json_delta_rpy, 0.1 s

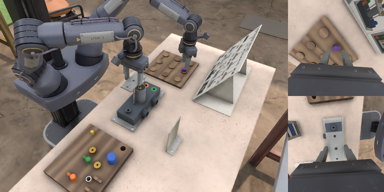R 503 -37 191, 0 -1 -100, -100 1 0, 52. L 581 320 71, 0 0 -100, 71 -70 0, 37. Base. Camera 890 -570 806, -36 57 -73, 84 54 1

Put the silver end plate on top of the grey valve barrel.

{"right": {"position": {"x": 2.1, "y": 10.4, "z": -1.9}, "grip": 0.36}, "left": {"position": {"x": 0.0, "y": 0.4, "z": -0.1}}}
